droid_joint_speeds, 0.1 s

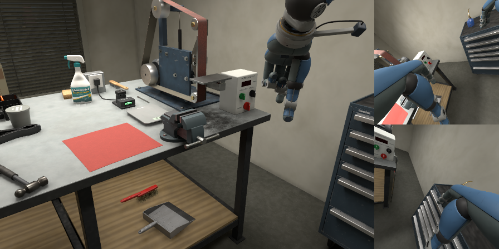R joints 128 0 55 102 82 55 -76, 643 102 1081, 0 0 -100, 100 0 0, 154, tips 26 -17 196, 37 167 199, 7 168 200, -22 168 194. L joints 153 2 -65 129 -95 53 54, 405 625 1150, 0 4 -100, -100 1 0, 87, tips 26 5 198, 27 -147 200, 10 -70 120, -18 -64 107. Torso joints 327. Camera -400 798 1421, 91 13 -40, 14 -99 0

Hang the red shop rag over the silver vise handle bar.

[0.00, 0.00, 0.00, 0.01, 0.00, 0.00, 0.00, 0.00, 0.000, 0.000, 0.000, 0.000, 0.000, 0.000, 0.000, 0.000, 0.000, 0.000, 0.000, 0.000, -0.03, 0.29, -0.11, -0.15, 0.24, -0.10, -0.59, 0.46, 0.000, 0.000, 0.000, 0.000, 0.000, 0.000, 0.000, 0.000, 0.000, 0.000, 0.000, 0.000, 0.000]
